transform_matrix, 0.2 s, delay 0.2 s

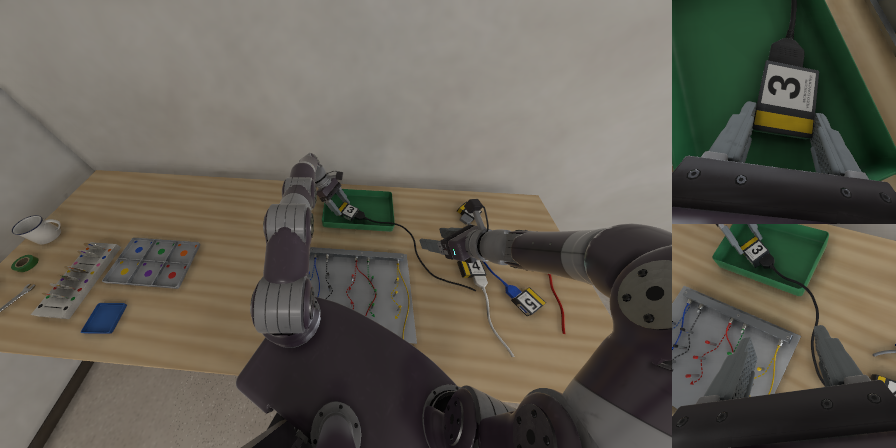R 427 -29 1030, 33 58 -75, 87 -50 -1, 64. L 538 330 828, 0 -66 -75, -100 1 -1, 60. Base. Camera 5 39 1560, 50 30 -82, 51 -86 0
right matrix: 0.376 0.867 0.326 0.427 0.649 -0.498 0.576 -0.029 0.662 -0.005 -0.750 1.030; gripper: 0.064
left matrix: -0.019 -1.000 0.000 0.538 -0.751 0.014 -0.660 0.330 0.660 -0.013 -0.751 0.828; gripper: 0.060
base: 0.000 0.000 0.000

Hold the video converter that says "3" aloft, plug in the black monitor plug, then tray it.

right matrix: 0.377 0.867 0.326 0.427 0.649 -0.498 0.575 -0.029 0.661 -0.005 -0.750 1.030
left matrix: -0.018 -1.000 0.000 0.539 -0.751 0.013 -0.660 0.330 0.660 -0.012 -0.751 0.828; gripper: 0.081
